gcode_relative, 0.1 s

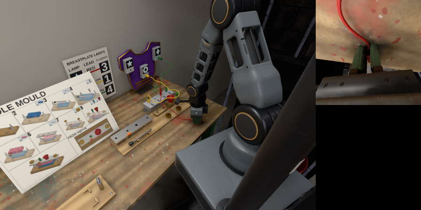R 351 -41 14, -8 -9 -99, 73 -68 0, 11. Base. Camera -120 401 618, 70 -34 -63, -45 -89 -2

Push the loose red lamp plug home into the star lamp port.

G91 G1 X0.3 Y1.0 Z8.0 A0.0 B0.0 C1.5 S0.2
